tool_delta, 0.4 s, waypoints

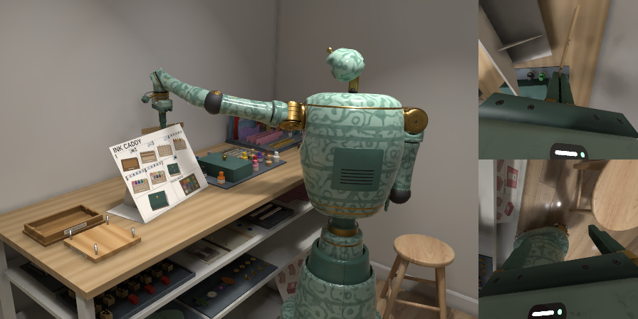R 691 917 1970, 0 100 0, 100 0 -6, 110. L -327 485 1860, 3 100 2, -57 0 82, 2. Base. Camera 1573, 1 32 95, 100 -2 0

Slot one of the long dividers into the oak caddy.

R499500500500500500500 L501499500500500500499 B449535501
